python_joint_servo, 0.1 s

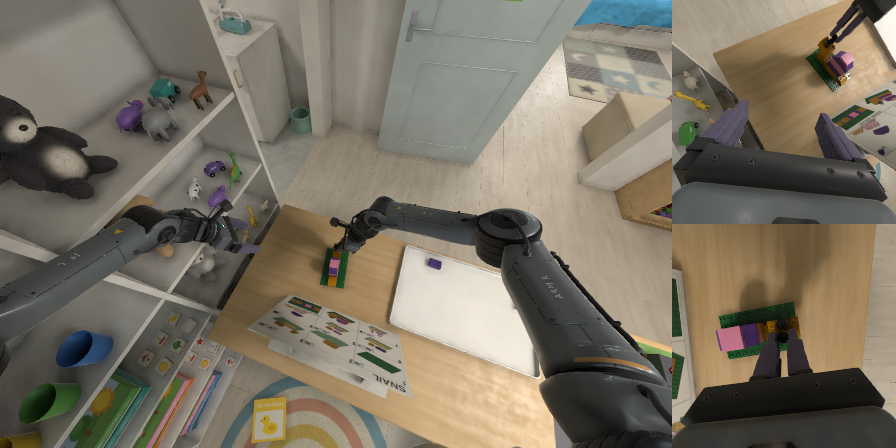R joints 69 30 -103 71 -42 -1 -116, 561 -129 95, 15 34 -93, 91 -42 0, 14. L joints 89 37 -117 75 -33 25 -115, 613 173 235, 13 -54 -83, -96 -29 4, 94. Torso joints 635. Base. Camera 224 -17 891, 48 -13 -87, -26 -97 0
right.servo_j([1.196, 0.516, -1.795, 1.245, -0.734, -0.017, -2.023])
right.gripper.move(0.014)
left.servo_j([1.558, 0.651, -2.048, 1.309, -0.579, 0.439, -2.001])
left.gripper.move(0.094)
torso.move(0.635)
base.move(0.000, 0.000, 0.000)

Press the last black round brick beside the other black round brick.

right.servo_j([1.192, 0.511, -1.796, 1.237, -0.730, -0.017, -2.025])
right.gripper.move(0.000)
